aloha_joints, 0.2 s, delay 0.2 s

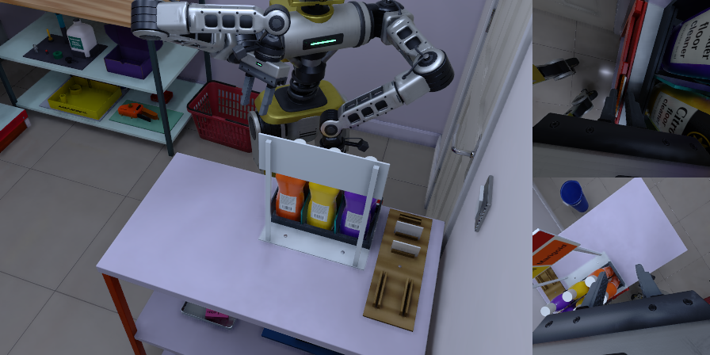R joints 150 54 -113 133 -64 103 127, 298 -252 341, 19 -32 -93, -85 -53 1, 50. L joints 96 -1 -123 107 -104 65 166, 326 -19 19, 18 8 -98, 79 -61 9, 16. Torso joints 476. Base. Camera 1253 -517 1103, -67 21 -72, 30 96 0
[1.670, -0.023, -2.144, 1.876, -1.810, 1.133, 2.892, 0.15, 2.619, 0.944, -1.971, 2.317, -1.118, 1.805, 2.221, 0.45, 0.476, 0.000, 0.000, 0.000]

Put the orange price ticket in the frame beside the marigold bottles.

[1.822, 0.123, -2.061, 2.062, -1.735, 1.199, 2.872, 0.25, 2.618, 0.943, -1.971, 2.316, -1.119, 1.805, 2.222, 0.45, 0.476, 0.000, 0.000, 0.000]
